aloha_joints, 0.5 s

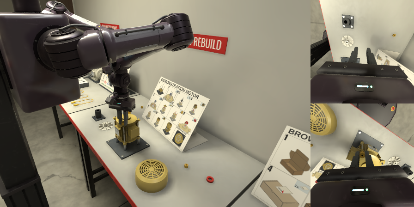R joints 101 24 -119 126 -64 -5 -19, 315 -75 176, 0 0 -100, -46 89 0, 17. L joints 117 45 -129 105 -66 13 -129, 475 242 242, 0 0 -100, 100 -10 0, 26. Torso joints 860. Base. Camera -109 -711 635, 64 64 -43, 71 -70 2
[2.046, 0.782, -2.258, 1.840, -1.156, 0.228, -2.248, 0.23, 1.768, 0.415, -2.077, 2.203, -1.119, -0.096, -0.326, 0.15, 0.860, 0.000, 0.000, 0.000]

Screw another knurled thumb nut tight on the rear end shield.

[2.037, 0.787, -2.241, 1.836, -1.170, 0.225, -2.253, 0.23, 1.669, 0.464, -1.974, 2.188, -1.223, -0.133, 0.804, 0.00, 0.858, 0.000, 0.000, 0.000]
